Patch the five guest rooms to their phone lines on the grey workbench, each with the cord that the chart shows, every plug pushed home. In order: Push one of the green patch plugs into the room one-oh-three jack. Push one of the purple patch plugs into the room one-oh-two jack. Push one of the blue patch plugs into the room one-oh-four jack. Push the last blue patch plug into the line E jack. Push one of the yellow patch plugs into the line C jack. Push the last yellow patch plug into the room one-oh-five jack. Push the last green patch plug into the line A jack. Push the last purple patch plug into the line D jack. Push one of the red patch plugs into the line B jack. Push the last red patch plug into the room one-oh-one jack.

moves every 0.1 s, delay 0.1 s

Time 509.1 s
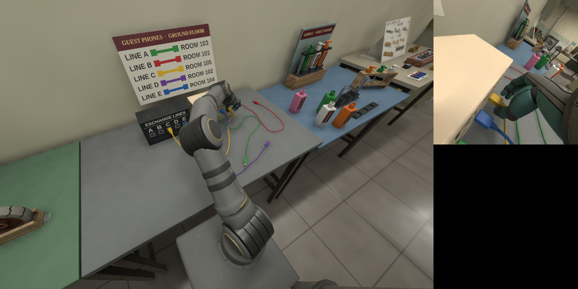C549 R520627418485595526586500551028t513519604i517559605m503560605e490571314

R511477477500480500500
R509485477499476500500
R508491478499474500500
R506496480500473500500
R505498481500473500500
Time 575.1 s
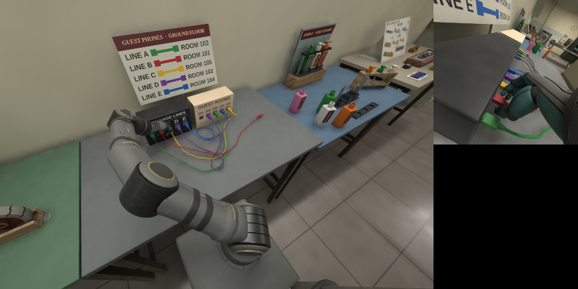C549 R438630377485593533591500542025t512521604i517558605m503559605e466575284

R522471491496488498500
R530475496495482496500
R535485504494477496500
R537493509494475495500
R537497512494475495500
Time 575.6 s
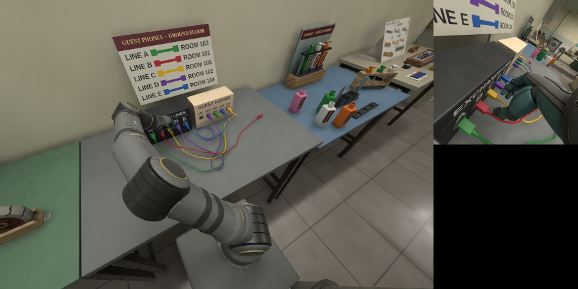C549 R445621374483595526583500556029t512518605i518560605m504561605e475565280

R536499513494475494500
R536499514494475494500
R536500514495475493500
R536499514496475493500
R536499513496475493500
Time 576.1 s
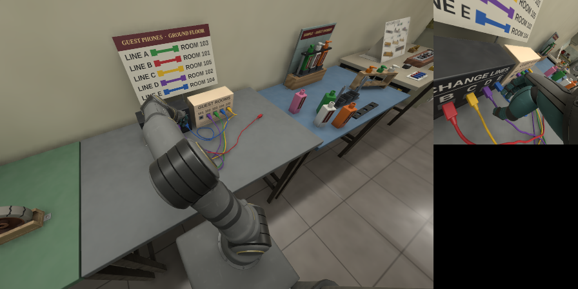C549 R461621379484598511556500583029t512518605i518560605m504561605e490555282

R535499513497474492500
R535499513497474492500
R535499513498474492500
R535499513498475492500
R535499513499475492500
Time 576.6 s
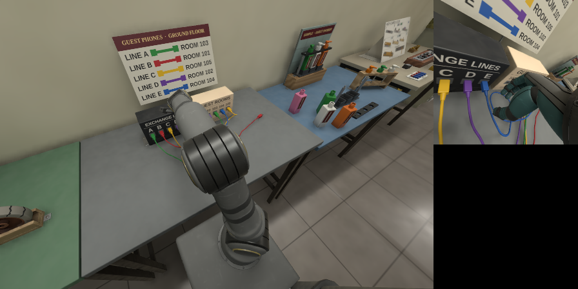C549 R474620383492600502524500597029t512518605i518560605m504561605e501552286

R535499513499475492500
R535499513500475492500
R535499513500474492500
R535499512501474492500
R535499512502474492500
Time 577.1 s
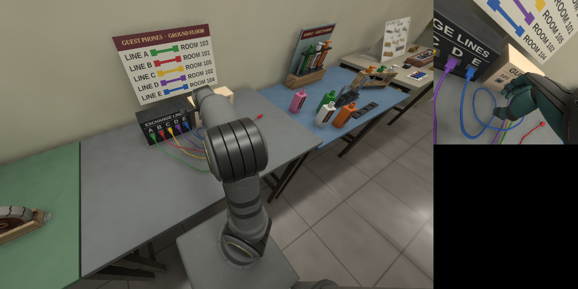C549 R488620388502600500491500600029t512518605i518560605m504561605e507551289

R535500512503474492500
R536500512503474492500
R536500512503474492500
R536500512504474492500
R536499512505474492500
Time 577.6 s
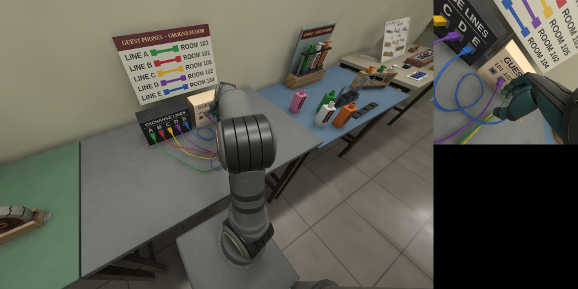C549 R501620392511599505461500592029t512518605i518560605m504561605e510551292

R537499512505474493500
R540500512505474493500
R541500513506475494500
R541500513506477495500
R538500513505480496500
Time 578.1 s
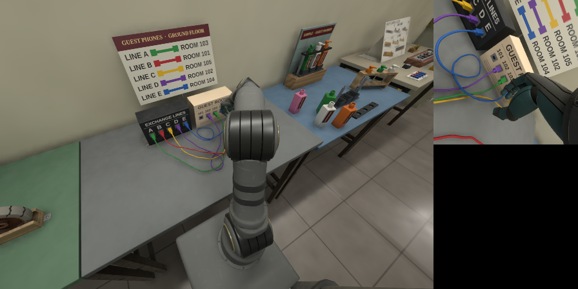C549 R516620396517597516432500573029t512518605i518560605m504561605e514553298

R528500509504486497500
hold
hold
hold
hold
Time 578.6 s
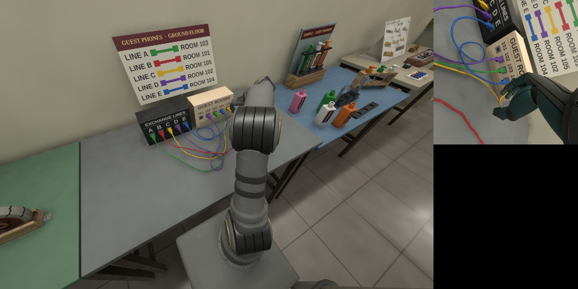C549 R526620400517596524420499560029t512518605i518560605m504561605e517556303

hold
B499496500
B498485500
B496470500
B494456500
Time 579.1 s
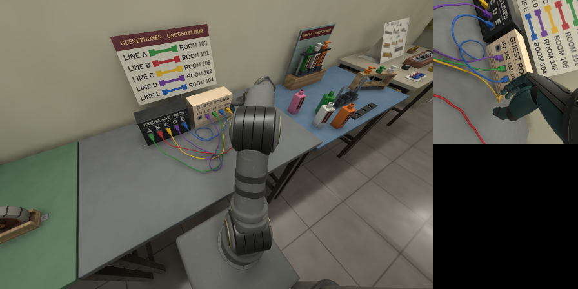C549 R528620400518595524420500559029t512518605i518560605m504561605e518556304

B493446500
B492442500
B492443499
B493450499
B495461500
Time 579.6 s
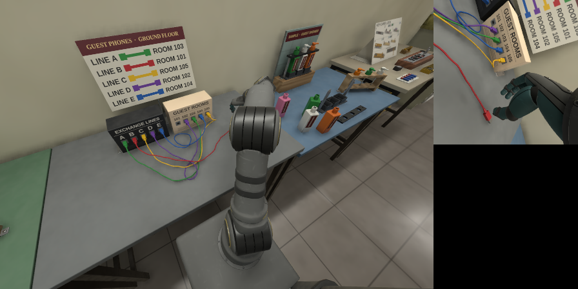C549 R535616410516596524418499557029t512518605i518560605m504561605e528551313

B497476500
hold
hold
R498499500
hold
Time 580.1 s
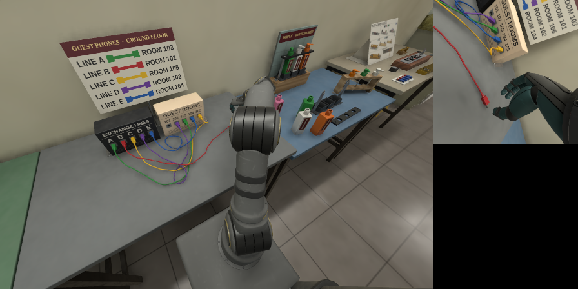C549 R528619397517596524419500559029t512518605i518560605m504561605e520555301

hold
hold
hold
R497513507t501502500i500499500
R493527514500501500500t501507499i500496499m500499500
R489541520500502500500t501502500i500498500m500498500
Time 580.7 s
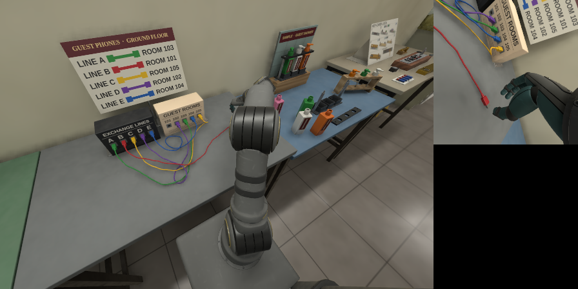C549 R528620398517596524419500559028t512519605i518559605m504561605e520555301

R488547523t500505499i500497500m500499500
R490546520500502499500t500498500i500501500m500498500
R493541515i500501500
R495534509
R498526504
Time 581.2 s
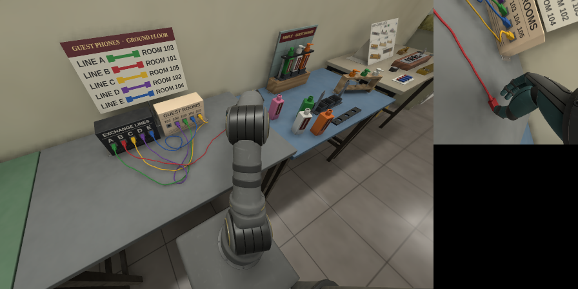C549 R525639406518596523421500561024t513521604i518558605m504558605e519562312

R499517502
hold
hold
Rt500502500i500498500m500498500
Rt500504500i500496500m500496500
Rt500504500m500496500
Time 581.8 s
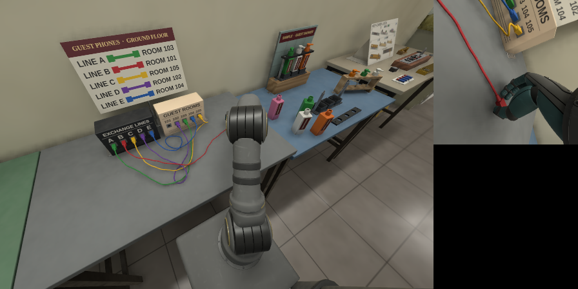C549 R524643406518595524421500561024t513521604i518558605m504558605e520563314

Rt500504500i500495500m500496500
Rt500504500i500495500m500496500
Ri500495500m500496500
Rt500504500i500495500m500496500
Rt500499500i500494500m500495500
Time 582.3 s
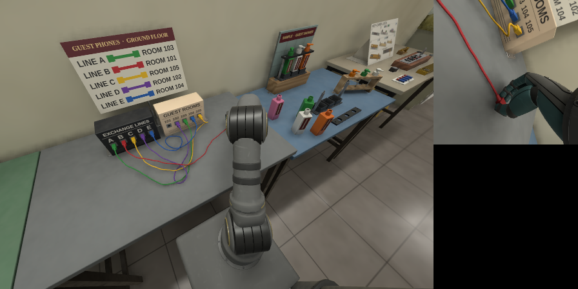C549 R524643406518595524421500561013t513526604i518553606m504552605e520563314

Rt500503499i500497499m500499500
Rt501510497i500494498m500498499
Rt501518494i500491496m500497498
Rt501518494i499490496
Rt501517494i499488496m500494497
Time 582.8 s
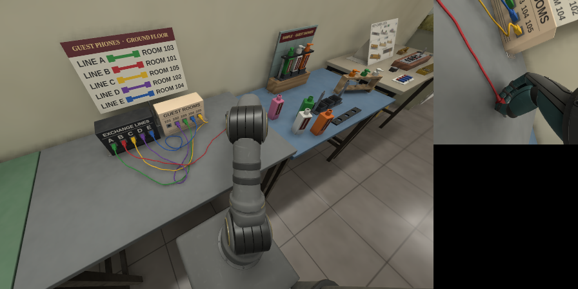C549 R524643406518595524421500561010t513528604i518551605m504550605e520563314

hold
hold
R497491498500497500500
R493479496500494500500
R484464492500488500500t501513496i500491497m501495498
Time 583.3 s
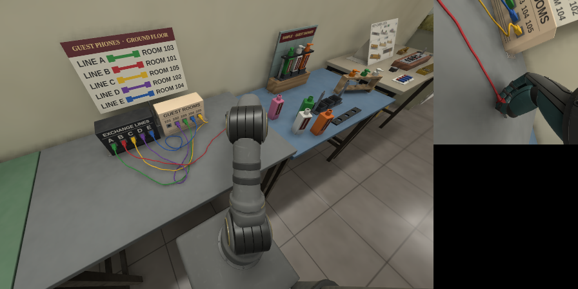C549 R524642406518595524420500560009t513528604i518550605m503550605e520563314

R476456487500483500500t501511497i500492497m501496498
R467458482500478500500
R461466479500476500500m500496498
R456479477499474500500t501514495m500495498
R452489475499474500500t502515495i499491497
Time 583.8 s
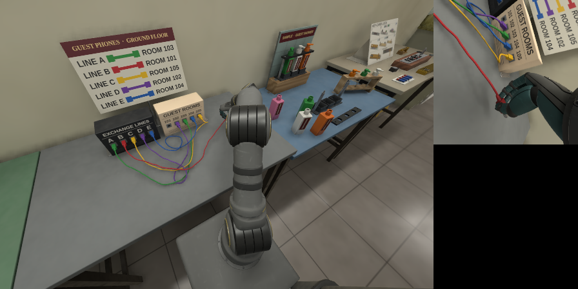C549 R513627400512595528408500538009t513528604i518550605m504550605e519558306

R451495474499474500500t501512496i499493497m500496498
R449498474500474500500
R450499474500474500500
R449500474500474500500
R449500474500474501500
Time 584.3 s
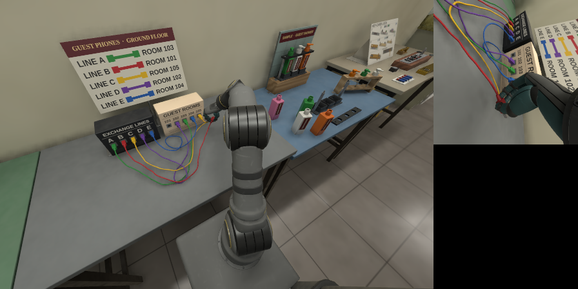C549 R495625392503595530400501507009t513528604i518550605m503550605e517557304

R450500474499474501500
R450500474499474500500e486503502
R450500475499474500500
R450500475500474500500
R450500476500474500500
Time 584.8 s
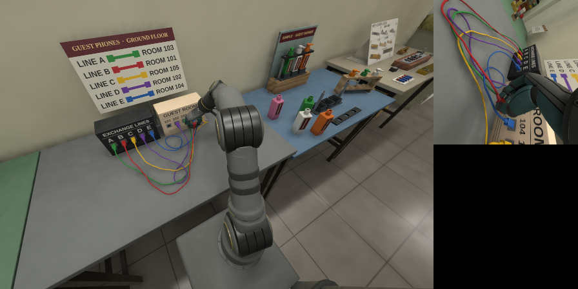C549 R473625381491596528405500469009t513528604i518550605m503550605e511558305

R451502482500474501500
R453504489500475501500
R460508503500479501500
R469511512500484500500t501513495i499491497
R481509513t501515495i499490497m500495498
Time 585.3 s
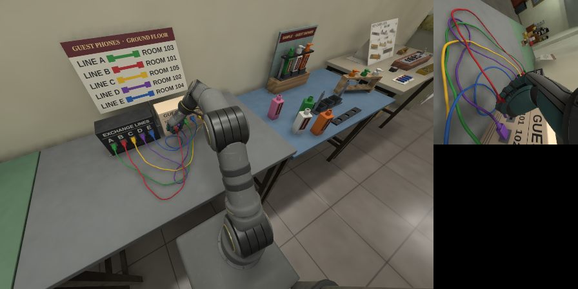C549 R454627376482595524420500440009t513528604i518550605m503550605e505565312

R491506509500495500500t501516494i499489496m500494498
hold
Rt501511496i499492497m501496498
hold
hold
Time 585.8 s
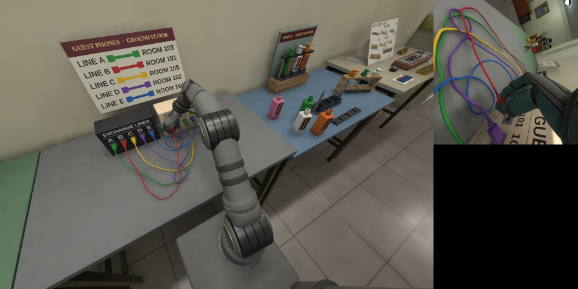C549 R451629379481596523424500435009t513528604i518550605m503550605e504568315

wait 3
R501499500
hold
hold
R499500502
R497501503
R496501505
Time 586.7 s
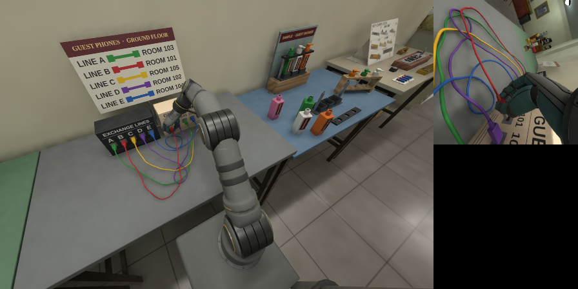C549 R451629379481595523424500435009t514528604i517550605m504550605e503568315

R496501505
R497500505t499511497m500496499
R497500505
hold
Rt499512496
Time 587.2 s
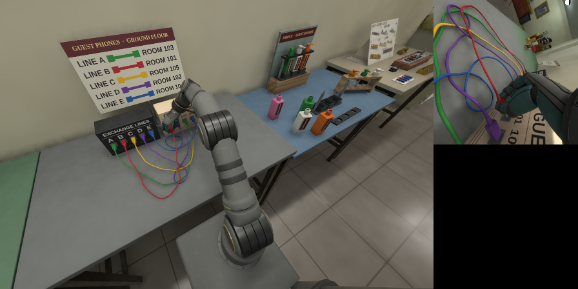C549 R450629380481596522424500435009t513528604i517551605m504550605e503570317

R500500503t499513496i500490497m500495498
Rt499515495i500488496
Rt499515494m500494497
Ri499487495
hold
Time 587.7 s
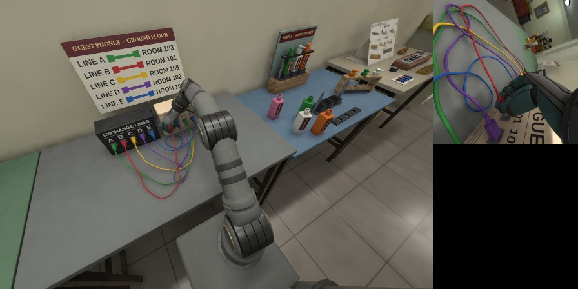C549 R449629381481596522424500435008t514530604i519551606m503550605e503571317

R501500500
R501500497
hold
R500500499t498512496i499490497
R499499502t498510497i499492497m501495498
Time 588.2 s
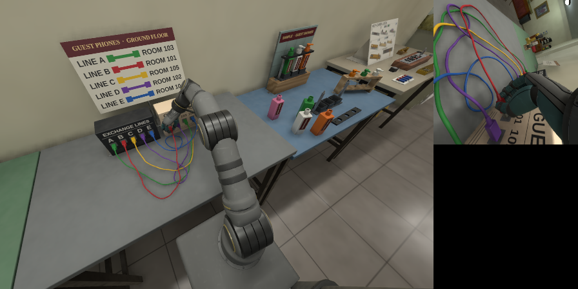C549 R450629380481595523424500435008t513529604i518550605m503550605e503570317

R498499504
Rt499511497
Ri499493498m500496498
Rt500513496i499492498m500495498
Rt500515495i499491497
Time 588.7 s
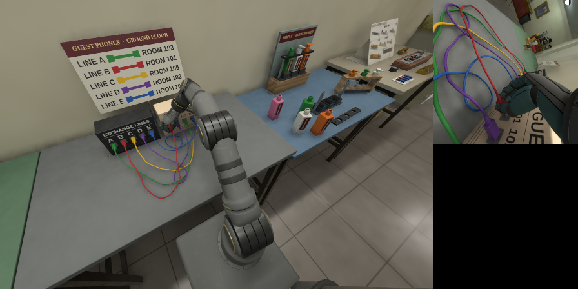C549 R449629381481596523424500435009t513528604i518550605m504550605e503571317

Rt500516494i499489496m500494497
hold
R500500502t500520492i499486494m501492496
R500500504t502531484i499478489m501488494
R500501506t504537477i498474485m501485492
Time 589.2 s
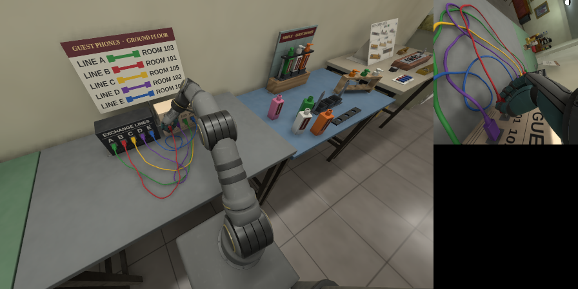C549 R449629381481596522424500435008t513529604i518550605m504550605e502571318

R500501508t504538477i498473486m500484492
R499500510t504537477i499473485
R498500511
R496500511m497484492
R496501512
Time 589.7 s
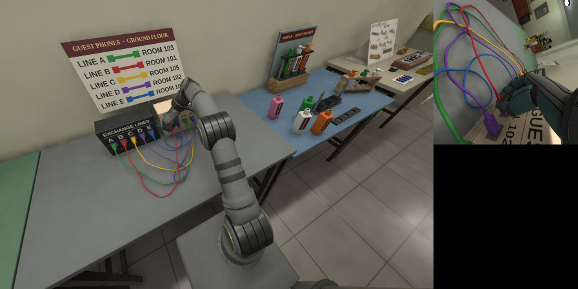C549 R449629383481596522425500434007t514530604i519549605m507551605e502574320

R496501512t505537476m497485492
R497502510
hold
hold
hold
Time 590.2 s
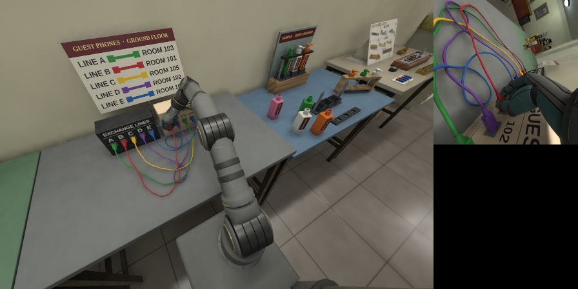C549 R448629385481596521425500434007t515531603i519550605m506551606e501576322

R499502504t502529485i497479490m498487494
R500502501t501511496i499492497m499496498
Rt500499500i500501500m500501500
R500502501t500499500m501501500
R500502501t500498500i499502500m501502500
Rt500498500i499502500m501502500
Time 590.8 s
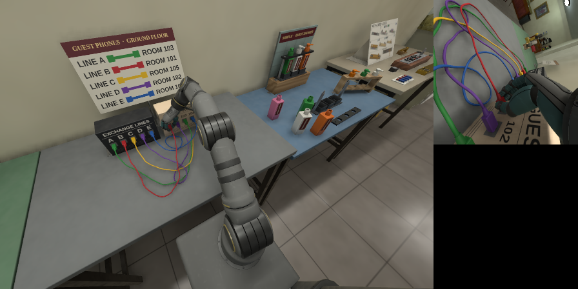C549 R448629384481596522424500435011t515529604i520552605m506553606e502574320

Rt500494500i499505500m500505500
Rt499494500i499506500m499505500
Ri499506500m498503500
R501498499t499496501i498504500m497501500
R504487494500501500500t499496501i499503500m498502500
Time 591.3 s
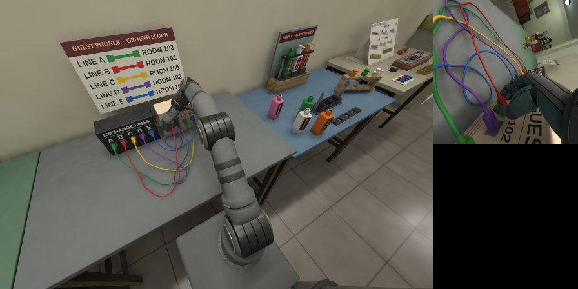C549 R448629384481596523424500435023t514523604i519559605m506558606e502574320

R508475487500503500500i499501500
R511468480500509500500t499498500
R513468476500516500500t499498500m500501500
R513474476500522500500t500493500i500506500m500507500
R513481477500524500500t500488500i500512500m499512500
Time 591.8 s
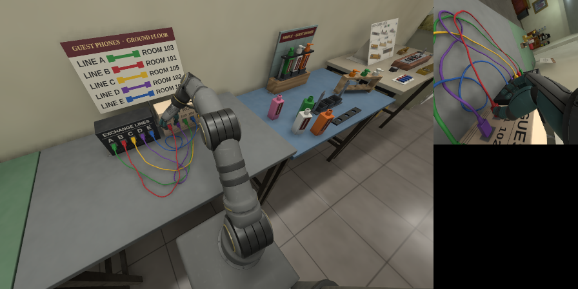C549 R451621379483595524419500441028t513519605i517560605m504560606e505565312

R512487479499525500500t500485500i500515500m499515500
R511490481499525500500
R510491482499525500500
R510491482500525500500
R509491482500525500500
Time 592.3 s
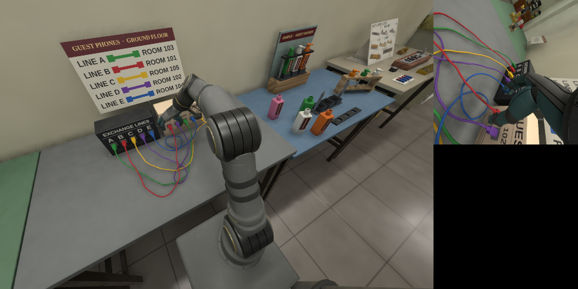C549 R456615370492596528403500474059t513503605i517576605m503576606e511552293

R509492482500526500500
R509492483500526500500
R509492483500526500500
R510491483500525500500
R509491483500525500500
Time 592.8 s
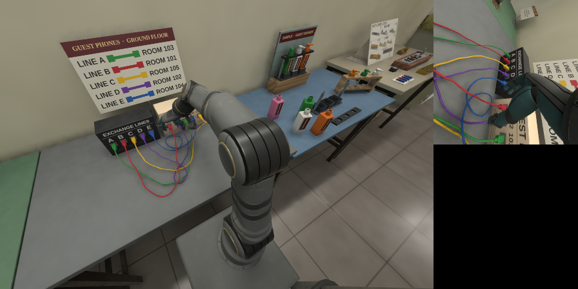C549 R460612363503595530400500509060t513503605i517576605m503576606e517548280

R509491483500525500500
R509491483500525500500
R509491483500525500500
R509491483500526500500
R509491483500526500500
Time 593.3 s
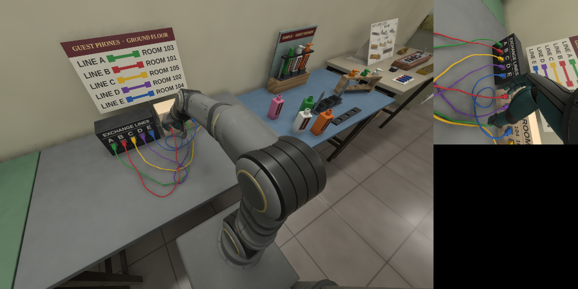C549 R464609356512595527409500541060t513503605i517576605m503576606e523547269

R510492484500526500500
R510492485500525500500
R509492486500524500500
R508493487500522500500
R506494489500518500500
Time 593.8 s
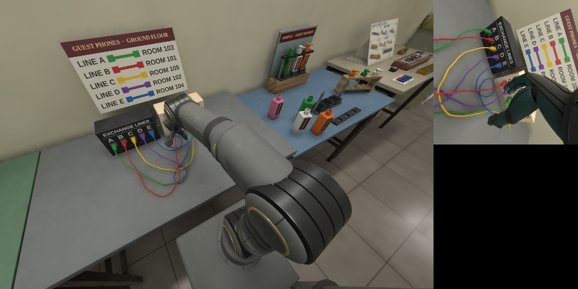C549 R467606350520595522425500567060t513503605i517576605m503576606e524548261

R505496493500512500500
hold
hold
hold
R500500501
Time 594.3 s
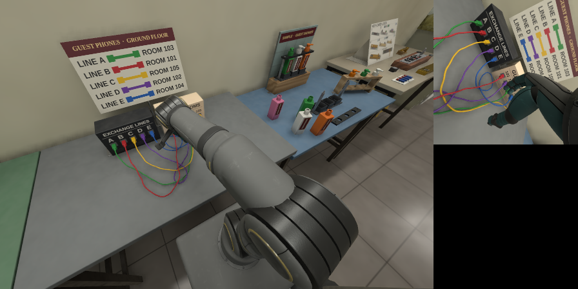C549 R469604347523595519437500578060t513503605i517576605m503576606e523549257

hold
hold
hold
hold
hold
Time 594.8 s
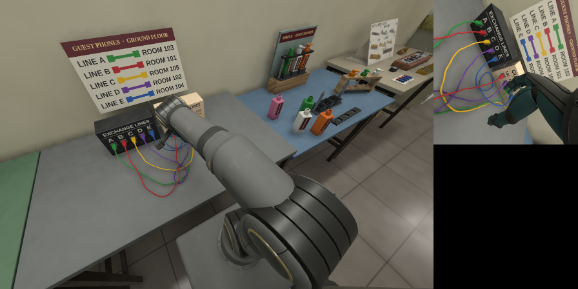C549 R469604347524595519437500578060t513503605i517576605m503576606e523549257

hold
hold
hold
hold
hold
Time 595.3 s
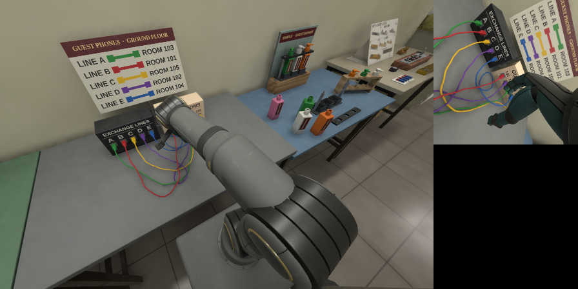C549 R469604347524595519437500578060t513503605i517576605m503576606e523549257

done
